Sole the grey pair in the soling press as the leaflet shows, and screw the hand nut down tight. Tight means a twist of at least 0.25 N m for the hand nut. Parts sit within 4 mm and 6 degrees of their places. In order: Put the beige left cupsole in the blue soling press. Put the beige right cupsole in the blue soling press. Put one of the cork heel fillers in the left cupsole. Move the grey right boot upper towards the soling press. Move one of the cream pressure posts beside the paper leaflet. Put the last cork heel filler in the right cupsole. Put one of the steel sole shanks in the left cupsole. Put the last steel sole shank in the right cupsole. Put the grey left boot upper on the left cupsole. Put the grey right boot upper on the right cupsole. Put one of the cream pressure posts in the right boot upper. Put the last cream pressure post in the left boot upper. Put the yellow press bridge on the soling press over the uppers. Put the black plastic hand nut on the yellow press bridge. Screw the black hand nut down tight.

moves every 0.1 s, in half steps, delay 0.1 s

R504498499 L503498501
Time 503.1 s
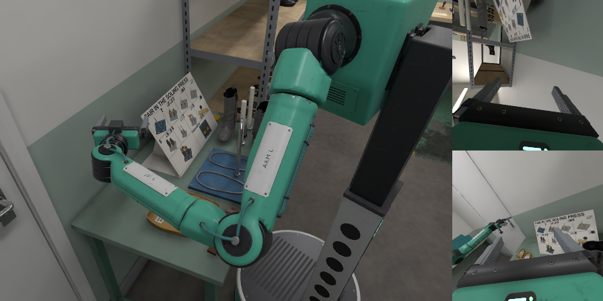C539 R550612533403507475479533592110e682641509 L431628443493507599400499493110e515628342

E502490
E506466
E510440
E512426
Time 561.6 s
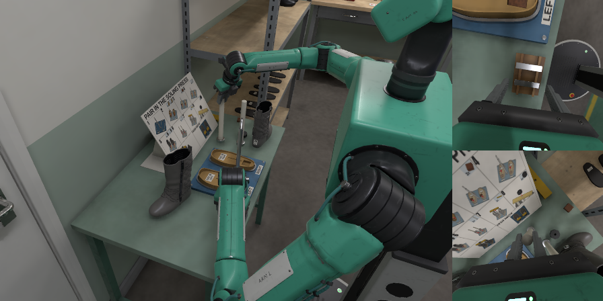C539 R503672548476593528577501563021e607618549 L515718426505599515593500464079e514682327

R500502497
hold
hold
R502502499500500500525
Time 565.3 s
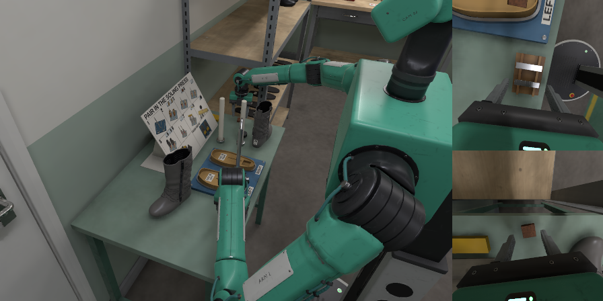C539 R529719593500600500598500481056e601632544 L515718426505599515593500464079e514682327

R503518498
R502508496
hold
R502496499
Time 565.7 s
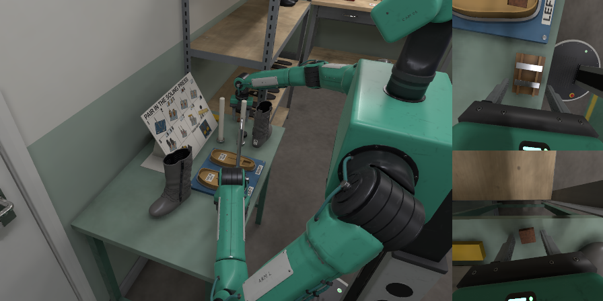C539 R529724594500600500598500481056e600634543 L515718426505599515593500464079e514682327

R502496499501500502460
R502496499501500502460
R502496499500500500460
R500496497500500500469
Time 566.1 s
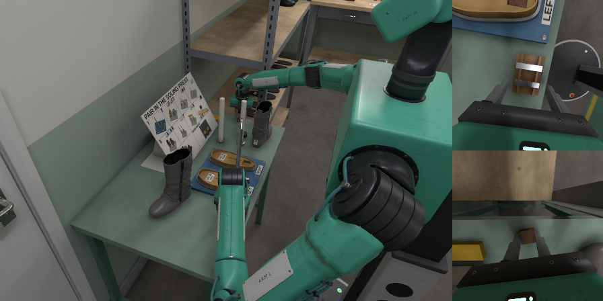C539 R529724594500600501598501480031e601634543 L515718426505599515593500464079e514682327

hold
hold
R500492497
R501482494
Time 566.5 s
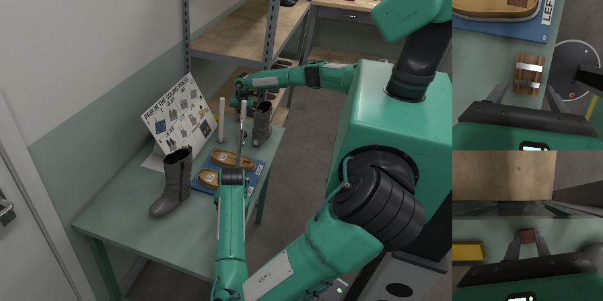C539 R529724594500600501598501480031e601634543 L515718426505599515593500464079e514682327

R495468486
R485456471
R484462469
R494480482
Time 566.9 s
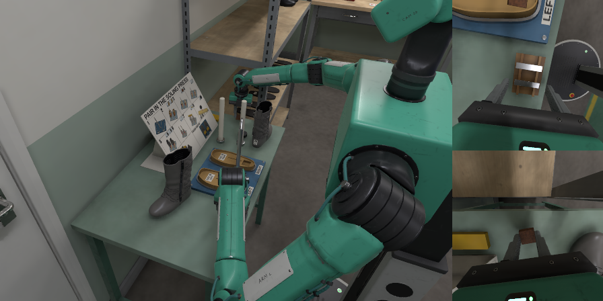C539 R527717590499600501598501481031e603631545 L515718426505599515593500464079e514682327

hold
R500498497
hold
R497488490
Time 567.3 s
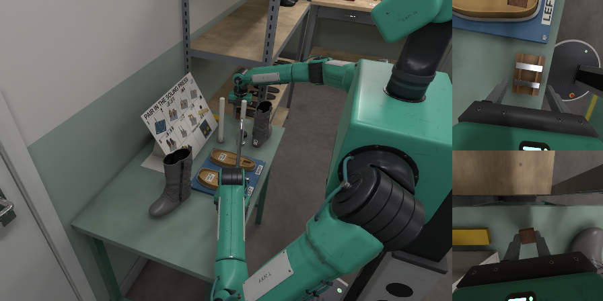C539 R526716589500600500598500480031e604631545 L515718426505599515593500464079e514682327

R492474473500502500500
R486456455
R480440437500502500500
R477424430500504500500
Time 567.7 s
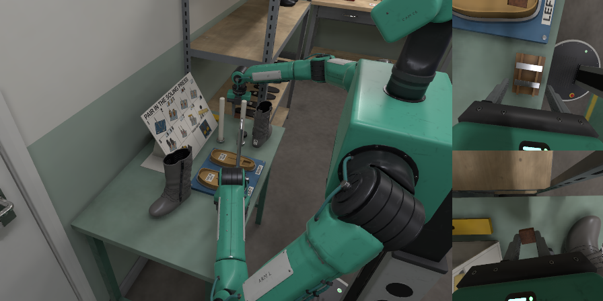C539 R524709582500600501598501479031e606629546 L515718426505599515593500464079e514682327

R479414433
R483406440499504498500
R487402447499504498500
R489398448
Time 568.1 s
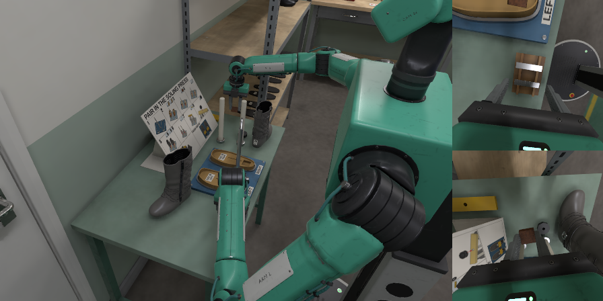C539 R519691568500600501597500477031e609623548 L515718426505599515593500464079e514682327

R489398448500502500500
R493398445500504500500
R498402441499504498500
R503406438499504498500
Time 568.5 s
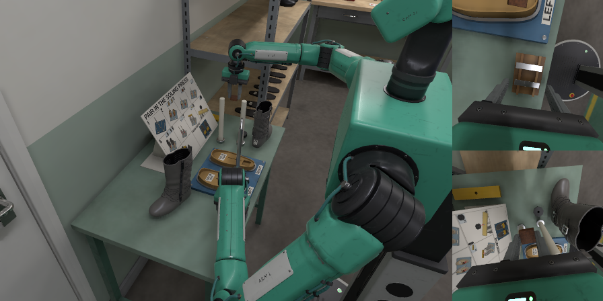C539 R517669557500600501597501475031e610617549 L515718426505599515593500464079e514682327

R508410431
R524424426500504500500
R546446425
R559480422497502500500
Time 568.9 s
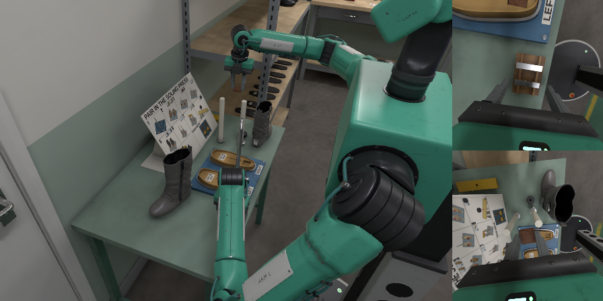C539 R521652542500600501596501472031e611613550 L514718426506599515593500464079e514682327

R559522422497504500500e543490500
R546558425
R528574424497502500500
R513580425499504498500
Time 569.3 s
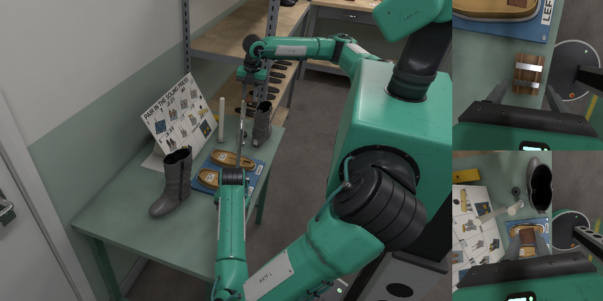C539 R531659526500600501595500470031e620611550 L515718426505599515593500464079e514682327

R507582427
R502584430500502500500
R500586434498504501500
R498590438
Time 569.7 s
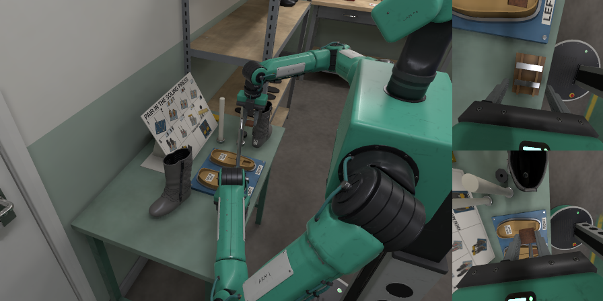C539 R532677511501600500595499468031e617618549 L515718426505599515593500464079e514682327

R499594448501502502500e472544489
R498596461501504502500
R499596476
R500586487498502501500
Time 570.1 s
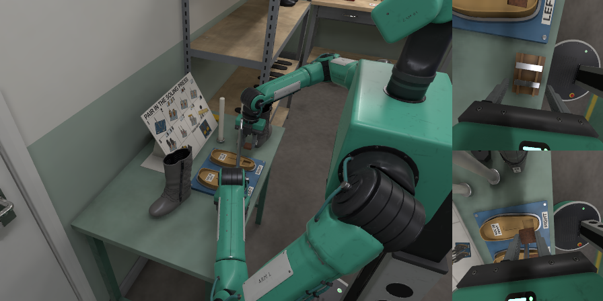C539 R531699502500600500594500465031e611628547 L515718426505599515593500464079e514682327

R501566494
R502540496
R503516498
R500500497
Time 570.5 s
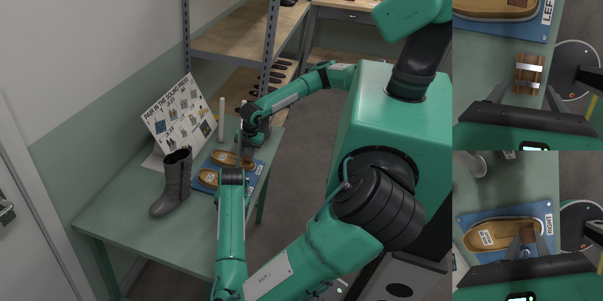C539 R531712501500600500593500464031e610634544 L515718426505599515593500464079e514682327

hold
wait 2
R502508499500502500500
R502518499
R500520497
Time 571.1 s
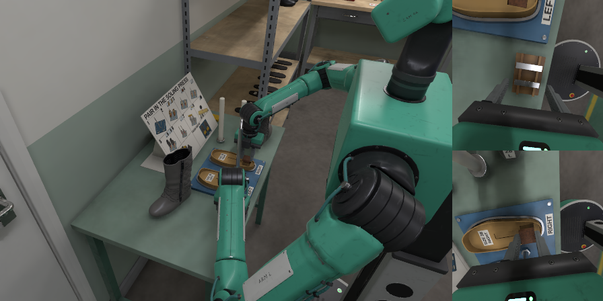C539 R531712501500600500593500464031e610635544 L515718426505599515593500464079e514682327

R500514497
R502506499
hold
R502498499
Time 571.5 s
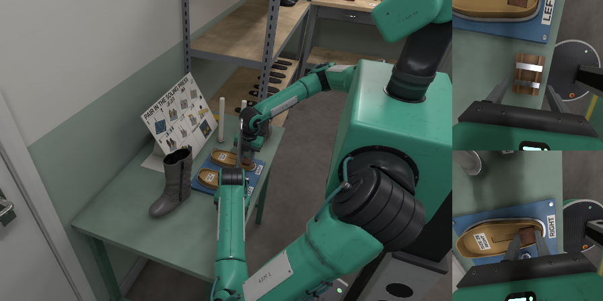C539 R531716501500600500593500464031e610636543 L515718426505599515593500464079e514682327

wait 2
R500498497
R500500497
R500506497
R500512497501500502510
R502508499501500502506
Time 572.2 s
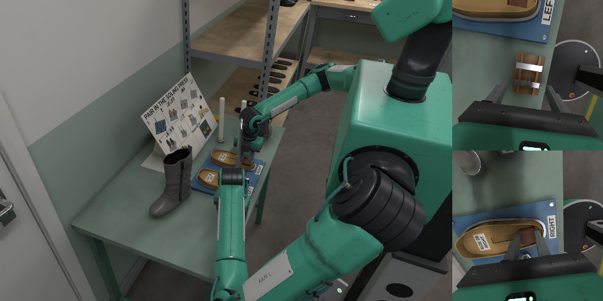C539 R531717501500600500593500464031e610637543 L515718426505599515593500464079e514682327

hold
hold
hold
hold
R500482497 L500510497
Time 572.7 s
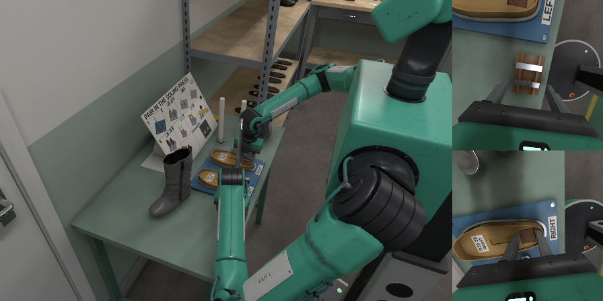C539 R531718501499600500593501464037e610637543 L515718426505599515593500464079e514682327

R502466496500498500500 L499520498500498500500
R512450489498490504500e511472512 L499520498
R526442478499478508489 L502514499502500499500
R547452457500470510500
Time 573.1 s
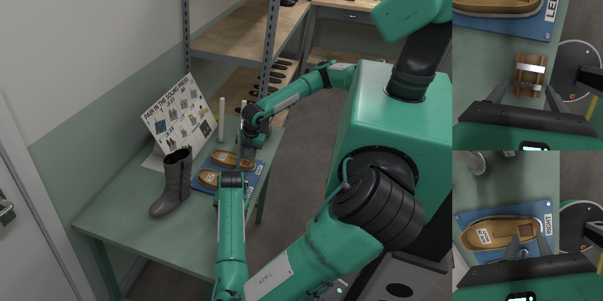C539 R533710500497600499595502469036e611634544 L514721426505599515594500465079e515682327

R563470434500468510500 L502500496500500500460
R562488420501466512500 L500498497500500500460
R552502410501466512500 L500500497500500500460
R539510403501466512500 L499500498500500500490
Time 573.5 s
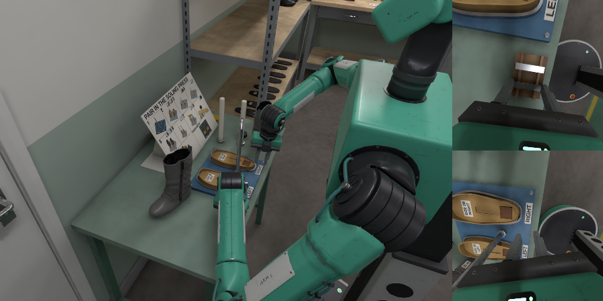C539 R545705485489599499599511493026e619630546 L514722426506599515593500464059e515682326

R531514399502466513500e474546482 L500500497500500500490
R527514397502466513500 L502500499500500500490
R524510396504468512500 L502498499
R525506401505468514500 L502488499
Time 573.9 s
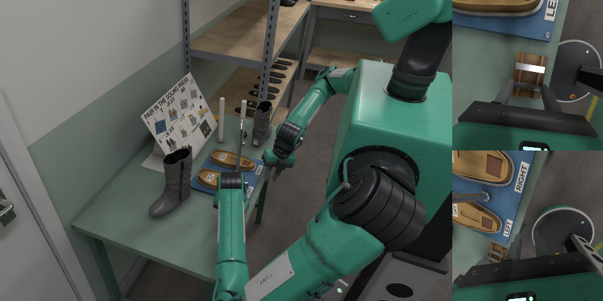C539 R552709463480598497596520519026e614640542 L514722426506599515593500465059e515682326

R524504406505470514500e461564459 L502474499
R522500423504476509500 L502454499
R516498445504484505500 L499444498
R508498471502492503500 L499462498
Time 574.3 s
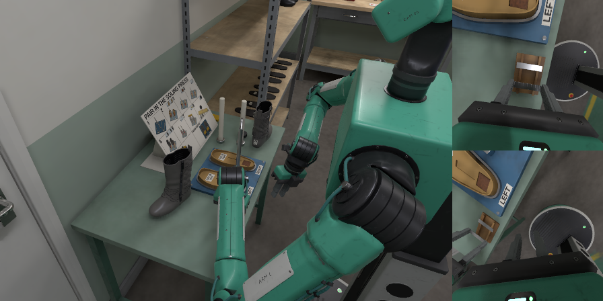C539 R556710445473596496588526539026e606654533 L514715426506599515593500464059e514682327

hold
hold
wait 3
R502500499
R503502500
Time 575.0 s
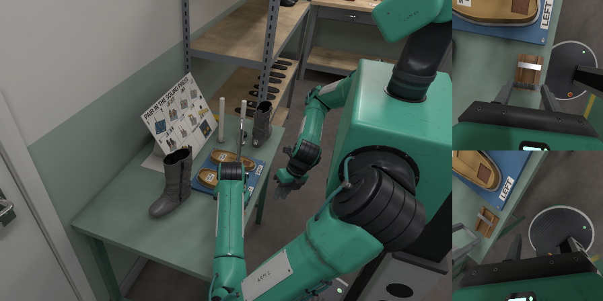C539 R557710443473596496587526541026e605657531 L514712426506599515593500464059e513681328

hold
hold
R500498497
L501498502
L499494518
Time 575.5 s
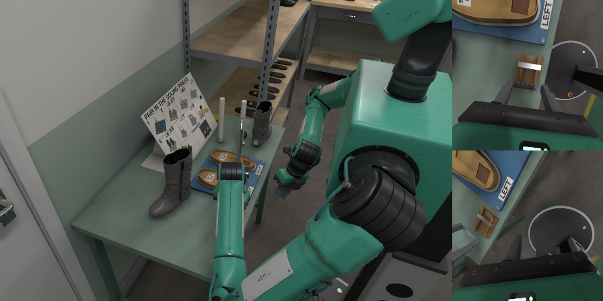C539 R557710443473596496587526541026e605657531 L514712426506599515593500464059e513681328

L496490541
L491486564
L486480581
L484476588
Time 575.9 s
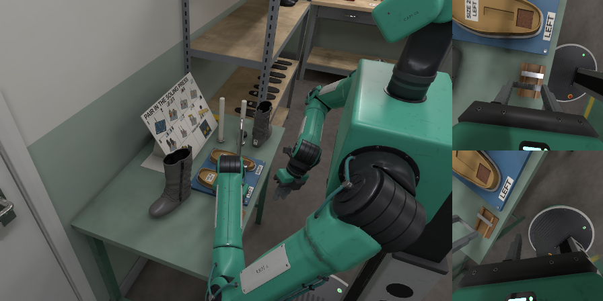C539 R557710443473596496587526541026e605657531 L513711435506599515593499464059e512680337

L485474589501498502500
L484482592
L484494592
L486510584
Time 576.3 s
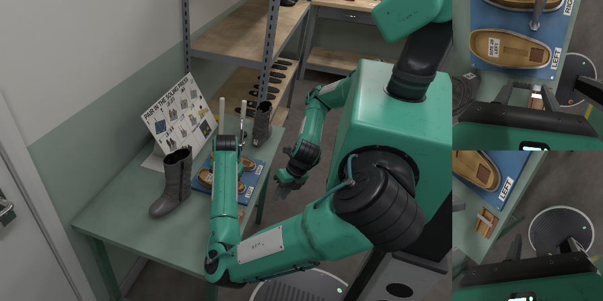C539 R557710443473596496587526541026e605657531 L509706455506599514594499465059e510676357

L487524572
L492532549
L497532525
L499520508
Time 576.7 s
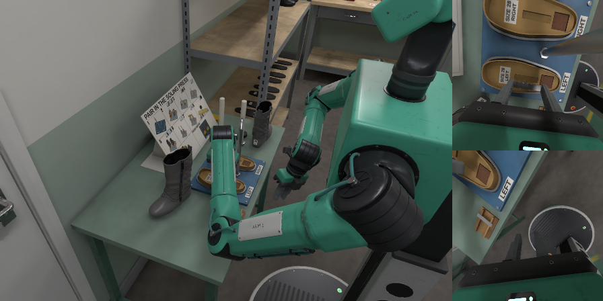C539 R557710443473596496587527541026e605657531 L507711471506599514594499465059e511672372

hold
L500498497501500502500
hold
L502500496
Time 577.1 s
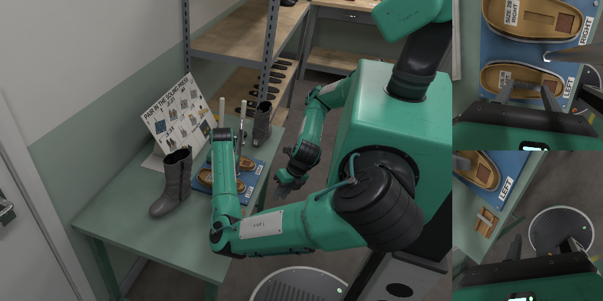C539 R557710443473596496587527541026e605657531 L507714472506599515594500465059e512672372

L503508498500498500500
L503516498502496499500
L503516498
L500512497
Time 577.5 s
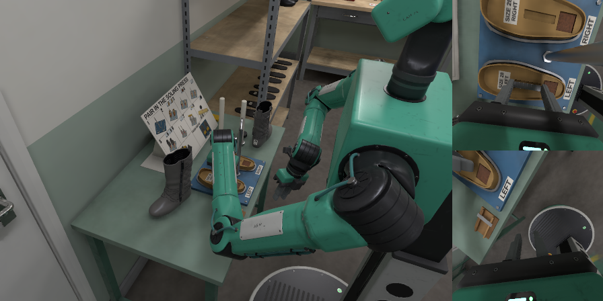C539 R557710443473596496587526541026e605657531 L507716472506599515594500466059e513673372

hold
L502500499
hold
hold
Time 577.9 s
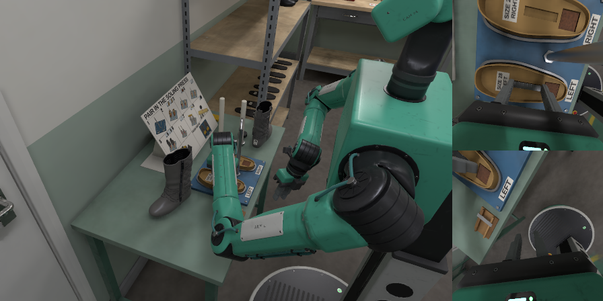C539 R557710443473596496587527541026e605657531 L507718472506599516594500467059e513673372

L500500497
L500500497500500500510
L500500497500500500508
hold
hold
